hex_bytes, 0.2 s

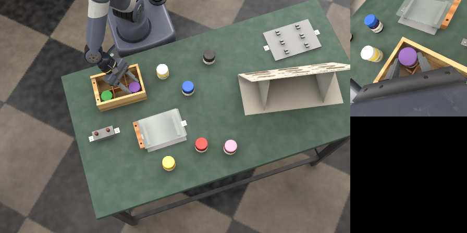R -255 1581 688, 58 74 -33, -49 0 -87, 48. Base. Camera 1652, -4 94 33, 100 5 0

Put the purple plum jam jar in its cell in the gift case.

7BF7F9846800800800A91800800800
